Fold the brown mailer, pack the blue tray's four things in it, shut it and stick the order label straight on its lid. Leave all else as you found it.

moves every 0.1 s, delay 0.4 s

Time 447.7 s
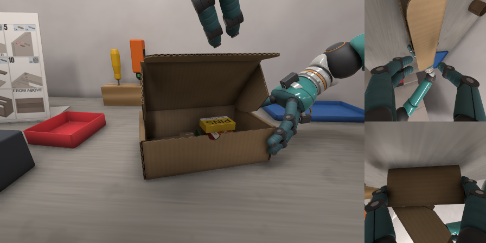C524 R536544338420557481523499403126t500420642i512576645m488581642e616474292 L509496319539586533483471594050t500534646i512467647m488467647e416449273 E484523

L498500515484495512500
L499500510490497507500
L499500504
L498500501500499501500
hold
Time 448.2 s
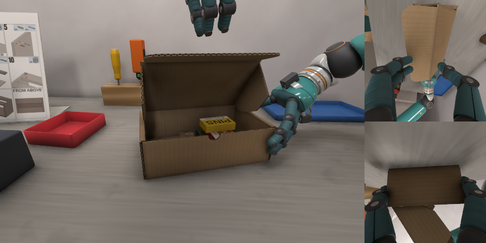C524 R536544338420557481523499403126t500420642i512576646m488582642e616474292 L508496326515599501478503597050t500534646i512467647m488467647e438446278 E484523

hold
hold
hold
L500511499
L500523496500501499500
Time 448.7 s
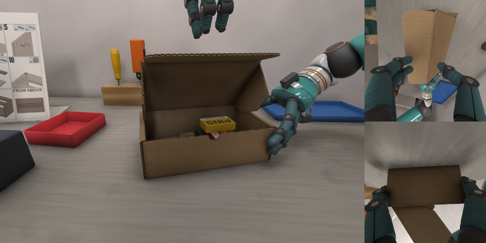C524 R536544338420557481523499403126t500420642i512576646m488582642e616474292 L508496327511599495475508597050t500534646i512467647m488467647e447446279 E484523

L500527493503501500500
L501524490506500501500e484503500
L503522487509500502500
L503521487512500503500
L502518490514500503500
L501515493516500504500
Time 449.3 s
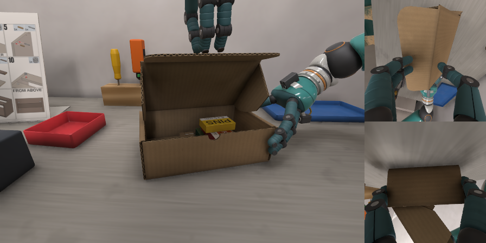C524 R536544337420557481523499403126t500420642i512576646m488582642e616474292 L508503326511599497476506597050t500534646i512467646m488467647e443450280 E484523

L501513494517500504500
L501513495517500504500i500502500
L500517499516500504500
L499520503513500503500e506500501
L497517512502500500500e502506502
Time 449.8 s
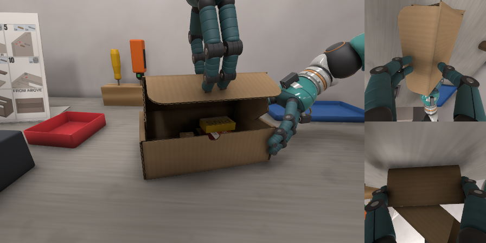C524 R536544338420557481523499403126t500420642i512576646m488582642e616474292 L509514321505598520477482596051t500534646i512466646m488467647e437448279 E484523

L496513518492501498500
L497508515492501498500i500503501
Li500504501
hold
hold
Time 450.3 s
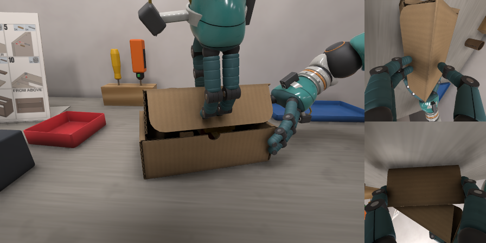C524 R536543338420557481523499403126t500419642i512575646m488581642e616474292 L508522323501592539478462590051t500534646i512465646m488467647e437449279 E484523

L500504502501500500500i500504500
L499507502502501501500m500502500
L499508501503501501500i500505499
L500508500503501500500
L500508498499501499500
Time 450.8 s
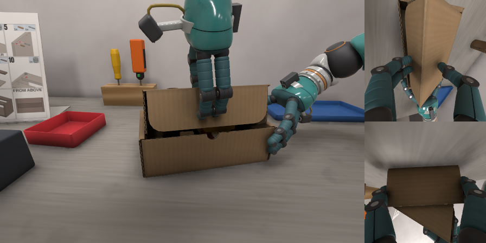C524 R536543338420557481523499403126t500419642i512575646m488581642e616474292 L508523325502594534478467592051t500534646i512466647m488466646e437450280 E484523

L500507498493500499500
L500507499487500498500
L500507498484500497500t500498500i500505499
L500508498482500496500t500498500m500502500
L501512496481500496500t500497500
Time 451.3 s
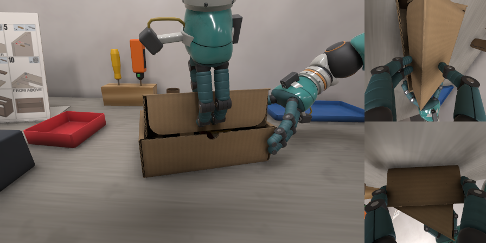C524 R536543338420557481523499403126t500419642i512575646m488581642e616474292 L508527324503593536480466592052t500536646i512466647m488467647e437453280 E484523

L501514496483500496500m500499500
L501513496486500497500m500499500
L501509497491501498500t500496500i500501500
Ri500487504m500499500 Lt500496500i500497501
Lt500496500
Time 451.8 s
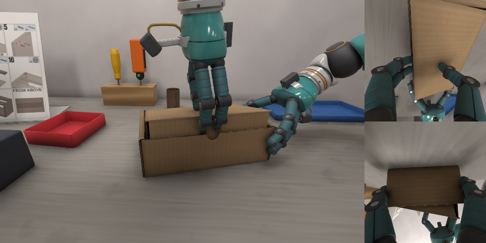C524 R536543338420557481523499403126t500419642i512575646m488581642e616474292 L508531322508599508478494597051t500536646i512469646m488468647e439461281 E484523

hold
Lt500495500
Li500499500
Rt500506503i500490503 L501504497
Rt500502501i500497501 L501498497t500495500
Rt500499500i500501500m500501500 L501490497497500499500t500494500e501493499
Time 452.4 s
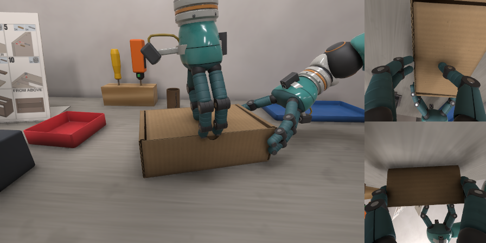C524 R536544338420557481523499403126t500419642i512575646m488581642e616474292 L508533321510600500478502598051t500535645i512468647m488467647e440463282 E484523

Rt500498499i500502499m500503498 L501483499t500497500
Rt500497498i500503498m500504497 L501480500t500502500
Rt500496497i500504497m500505496 L500482500
R502499501t500488491i500515490m500514492 L500481500t500503500
R512490504500501500500t500487489i500518488m500515491 L500481500t500502500
R523481507t500490492m500509494 L500482500
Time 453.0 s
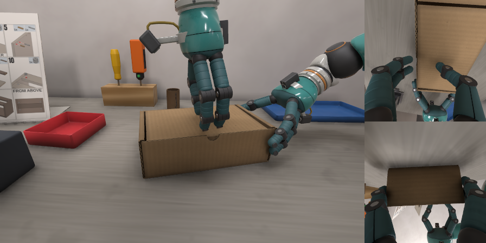C524 R536544337420557481523499403126t500416640i512578645m488583641e616474292 L509527320510599498478504598047t500531645i512467647m488467647e440460281 E484523

R529477508500501500500i500508495m500502498 L500482500
R527479507500501500500 L500483500
R516487505 L500490500
R506496502 L500497500
hold
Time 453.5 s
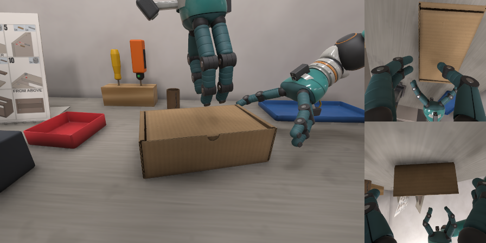C524 R542538340420557482522499402126t500404630i512595633m488597632e618472290 L508518321511599498478504598049t500534645i512467647m488467647e439456281 E484523

hold
Rt500501501
Rt500504503i500496502m500497502
Rt500510508i500489507m500490507
Rt500517513i500482512m500483512
Rt500518513i500481512m500481512
hold
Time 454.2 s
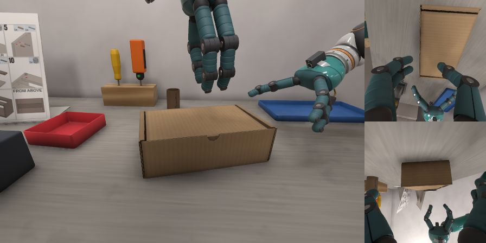C524 R548534341420557482521499402126t500403630i512597632m488596633e620469288 L509514321511599498478505598050t500534645i512467647m488467647e440454280 E484523

Rt500508504
hold
hold
R508502503491506493500t500504500i500495500m500495500 L482504514507498502500t500496500i500505500m500504500e487494498
R516504507483512486500t500512500i500488500m500487500e494490506 L463507527515496504500t500488500i500512500m500512500e474492496
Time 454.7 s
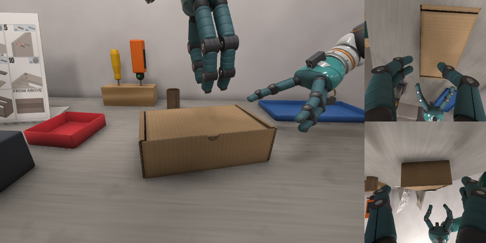C524 R548534341420557482521499402126t500423645i512576646m488576646e620469288 L509514321511599498478505598050t500534645i512467647m488467647e440454280 E484523

R519503509480514483500i500488500m500488500 L454506531518496504500t500488500i500512500m500512500e467492493
R518501510481515483500t500510500i500489500m500489500 L454504530518496504500t500497499i500503499m500503499
R519502510481517482500t500507500i500489500m500489500 L453504528518497504500t500489497i500509498m500509498
R519500510482518482500t500506500i500489500m500488500 L453502525518498505500t500497499i500503499m500502499
R516497511484518482500t500505500i500489500m500488500 L451499523519499505500t500490497i500508498m500508498
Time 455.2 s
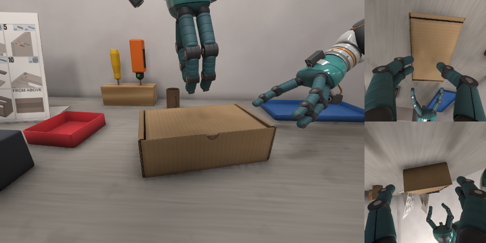C524 R553535343426564481509481402116t500433646i512566647m488566647e618465290 L498516328507599512475490596037t500527646i512474647m488473647e430451278 E484523

R514495511485519482500t500506500i500489500m500488500 L450497520520500504500t500502502i500499501m500500501
R512492513486520482500t500507500i500489500m500488500 L450496515521501504500t500499500i500502500m500501500e462496480
R511490514488521482500t500508500i500489500m500488500 L452495510521503505500t500504502i500497501m500498501
R508487515489521482500t500509500i500488500m500488500 L457492504519505505500t500503501m500499501
R506484516491522482500t500509500i500488500m500488500 L461491498518506504500
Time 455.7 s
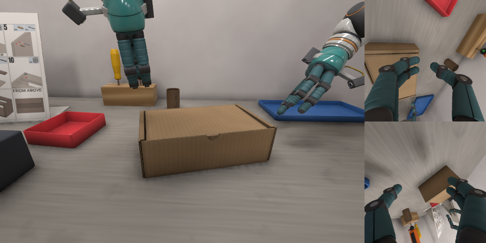C524 R562535348442578478472456415091t500443646i512551647m488551647e614462293 L475517342499591542474459587020t500518644i512482646m488481645e416450274 E484523

R503480517493523482500t500509500i500490500m500495500 L466490491518507503500
R502477517494524482500t500509500i500495500m500495500 L471490485517509503500
R500474518496524483500t500511500i500496500m500497500e479481509 L478489480515510503500
R498471518498525483500t500511500 L483489475514511503500
R496467518500525483500t500506499i500494499m500494499 L488489470513512503500
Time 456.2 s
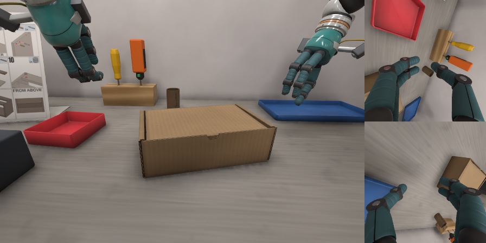C524 R568529356462590479428457445063t500454646i512535647m488533647e607457298 L450513347496569572483428568023t500521645i512481646m488480646e395450261 E484523

R496465517502526484500t500503500i500499500m500499500 L493491464512513503500
R495461516504526485500t500502500 L498491460511513502500
R495463514505524487500t500502500i500502500 L502492460509513502500
R497476509504515492500 L503494474506508502500
R499493503501506497500 L501498491502503501500
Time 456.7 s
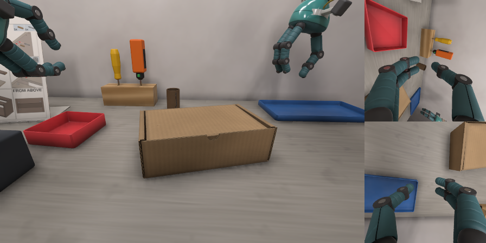C524 R568512367487598487401486491041t500469646i512526647m488527646e594445303 L438506334511545589500411545024t500521645i512480646m488480647e375454236 E484523

hold
hold
hold
R500499499
hold
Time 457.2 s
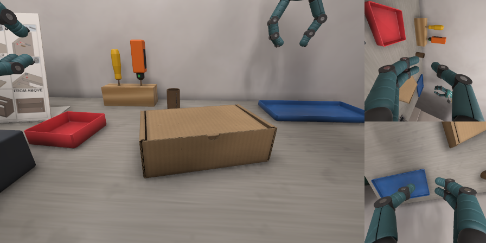C524 R567499372501600495402502520040t500470646i512528647m488527647e589440304 L439503320524535591509406534024t500521645i512480646m488480647e370455224 E484523

hold
R500500499
hold
hold
hold
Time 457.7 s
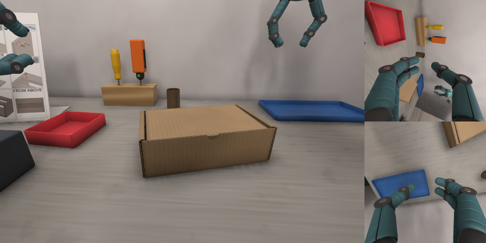C524 R567499372501600495402502520040t500471646i512528647m488527647e588440303 L439503320524535590509406534024t500521645i512480646m488480647e370455224 E484523

B496502504
B486507514
B472514528
R498496496 B460520539
B453524545
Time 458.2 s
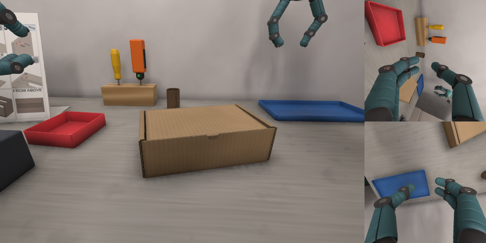C524 R567499372501600495402502520040t500471646i512528647m488527647e588440303 L439503320524535590509407534024t500521645i512480646m488480647e370455223 E484523

B453524545
B461520539
B472514528
B487506513
hold
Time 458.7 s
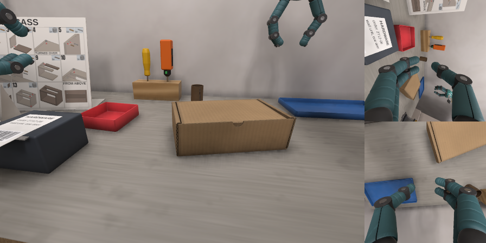C524 R567499372500600495402502520040t500471646i512528647m488527647e589440303 L439503320524535591509406534024t500521645i512480646m488480647e370455224 E484523

hold
hold
hold
hold
hold
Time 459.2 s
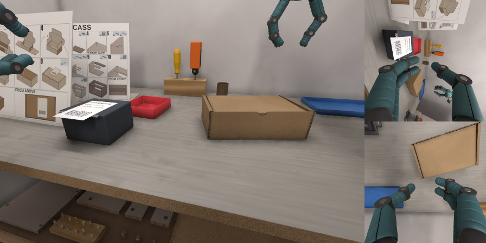C524 R567499372501600495402502520040t500471646i512528647m488527647e589440303 L439503320524535590509406534024t500521645i512480646m488480647e370455224 E484523

hold
hold
hold
L499519499
L498539500
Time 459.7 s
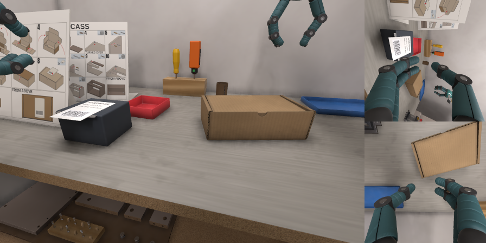C524 R567499372500600495402502520040t500471646i512528647m488527647e589440303 L439503320524535590509406534024t500521645i512480646m488480647e370455224 E484523

L497547500
L498545501500499500500
L500540504
L502535507
L503530510
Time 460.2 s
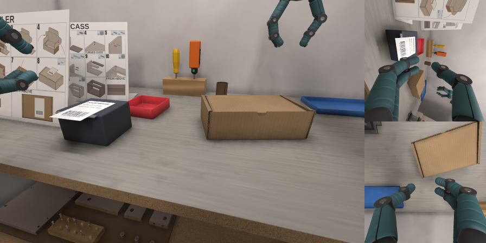C524 R567499372501600495402502520040t500471646i512528647m488527647e588440303 L439514320524536590509407534024t500521645i512480646m488480647e369464226 E484523

L503525510
L501515507
L500505502
hold
hold
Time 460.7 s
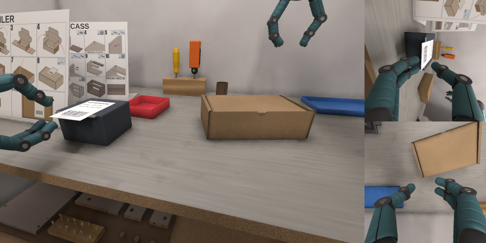C524 R567499372501600495402502520040t500471646i512528647m488527647e589440303 L439532323523535591508407534024t500521645i512480646m488480647e371476231 E484523

L501499507e502497506
L502499513500501499500e504497510
L503499515
L504500513
L502499509
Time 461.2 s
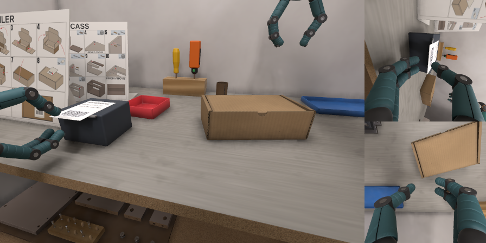C524 R567499372501600495402502520040t500471646i512528647m488527647e589440303 L439536325523536591509407535024t500521645i512480646m488480647e372479233 E484523

hold
hold
hold
Lt500495500i500504500m500505500
hold
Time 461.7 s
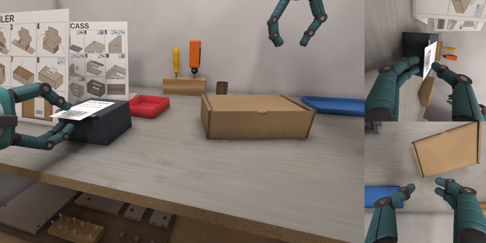C524 R567499372501600495402502520040t500471646i512528647m488527647e589440303 L441535331524535590508406534024t500521645i512480646m488480647e374479237 E484523

Lt500495500m500505500
Lt500495500i500504500m500505500
Lt500495500i500504500m500505500
Lt500495500m500505500
Lt500495500i500504500m500505500
Lt500495500i500504500m500505500
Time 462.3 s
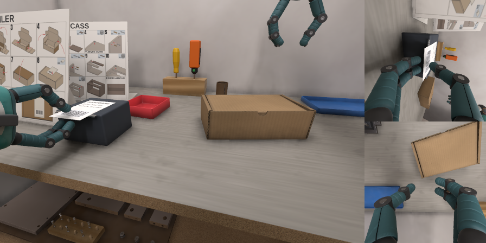C524 R567499372501600495402502520040t500471646i512528647m488527647e589440303 L441535331524535590508406534014t500516645i512484646m488486647e374479237 E484523

Lt500495500i500504500m500505500
Lt500496500i500504500m500505500
Lt500501500i500504501m500501500
Li500504500
Lt500498499i500500499m500503499
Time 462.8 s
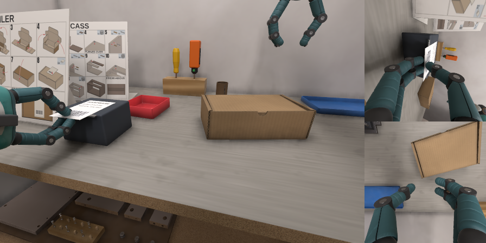C524 R567499372501600495402502520040t500471646i512528647m488527647e589440303 L441535331524535590508406534000t500508646i512490646m488492647e374479237 E484523

Lt500494498i500501499m500505498
Lt500490496i500503498m500508497
L500497498t500490496i500506498m500509496
L498493493m500510496
L497488487
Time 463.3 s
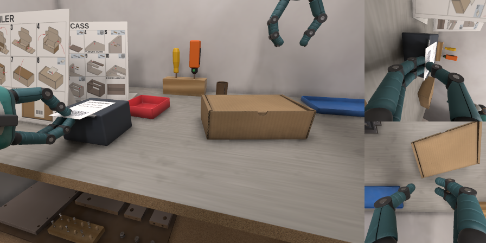C524 R567499372501600495402502520040t500471646i512528647m488527647e589440303 L441535331524535590508406534000t500509646i512493646m488493647e374479237 E484523

L495483483i500506497
L495479482m500507497
L495476482
L496480486
L498490493
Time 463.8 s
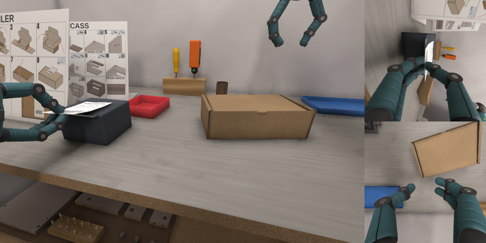C524 R567499372501600495402502520040t500471646i512528647m488527647e589440303 L440531327524535590508406534000t500507645i512493646m488495647e373476235 E484523

hold
hold
hold
hold
R495501500 L510481505506494494500
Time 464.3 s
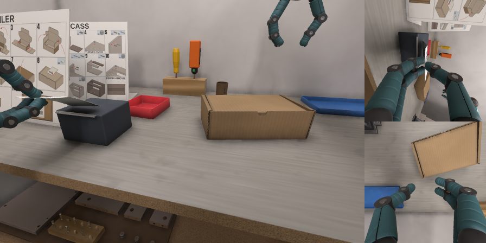C524 R567499372500600495402502520040t500471646i512528647m488527647e589440303 L438523320524535590508406534000t500507645i512493646m488495647e369469227 E484523

R491502500 L522465511512489489500
R489503501 L535470513510490491500
R490503501 L545483514506492495500e528520550
R490502501 L551493515503495498500e536519555
R489502501 L553501514500497500500
R489504500 L553506513498497501500
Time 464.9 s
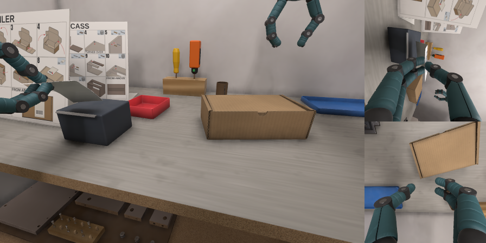C524 R565500372501600495402502520040t500471646i512528647m488527647e588440304 L442515323519526595498404526000t500507645i512493646m488495647e371472232 E484523

R489501500 L552504513498497502500
R489502501 L552505512498498502500
R489502501 L553505512498498502500
R489503500 L552506513498498502500e554506527
R490503500 L552505513498498502500
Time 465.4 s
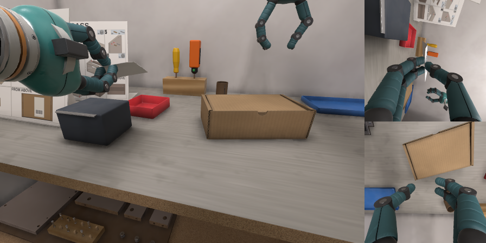C524 R559501372501600495402502520040t500471646i512528647m488527647e585440305 L469511330511521597492403522000t500507645i512493646m488495647e391482259 E484523

R489502500 L552505512498498502500
R489503500 L552506512497499502500
R489502501 L552506512497499502500
R489502501 L552505512498498501500
R489503500 L552506512498498501500
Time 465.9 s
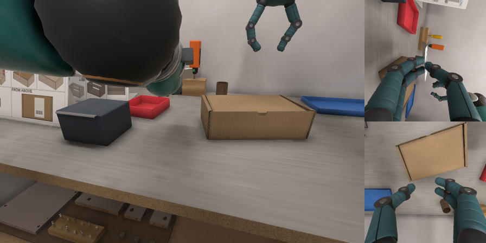C524 R553502372501600495402502520040t500471646i512528647m488527647e582441306 L497514337506525597495403525000t500507645i512493646m488495647e420488275 E484523

R490503500 L553505513498499502500
R490502501500499500500 L552505513498499502500
R490502501 L548505512498498502500
R493501500 L530504507
L510501502
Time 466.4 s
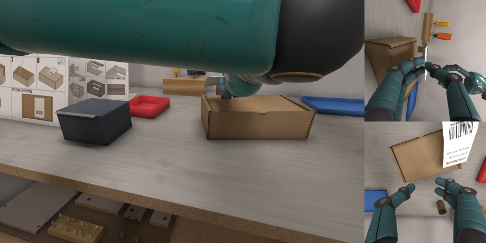C524 R547504373501600495402502520040t500471646i512528647m488527647e578441307 L526518344501529596497404529000t500507645i512493646m488495647e451490279 E484523

hold
hold
hold
hold
R501500501
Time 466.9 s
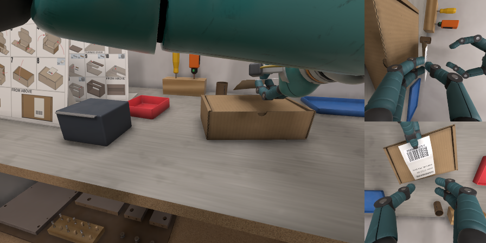C524 R543505373501600495402502519040t500471646i512528647m488527647e575442308 L545520348498531595499405531000t500507645i512493646m488495647e474489274 E484523

hold
R500501501
hold
hold
hold
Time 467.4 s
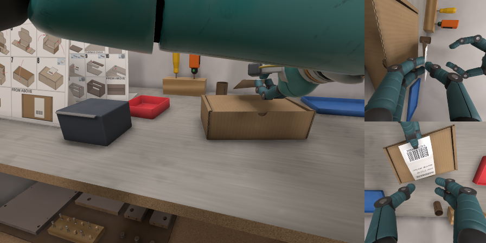C524 R544504373501600495402502519040t500471646i512528647m488527647e575442308 L545520348498531595499405531000t500507645i512493646m488495647e474489274 E484523

R500513497 L498505499501501502500i500507497
R499527495 L497511497501502504500
R500533495500501500500 L497513496502503505500
R500531496 L497512496502503504500
R500531495 L498510498
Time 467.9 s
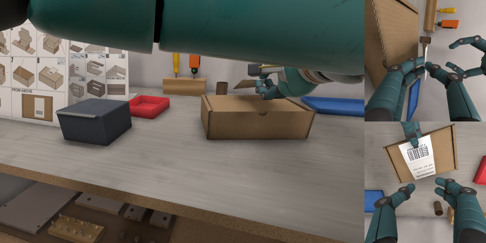C524 R543507373501600495402502519040t500471646i512528647m488527647e576443308 L544520348498531595500405531000t500507645i512493646m488495647e473490274 E484523

R499530495 L500508499500500501500
R500518497
R500506499 L500501500
hold
hold
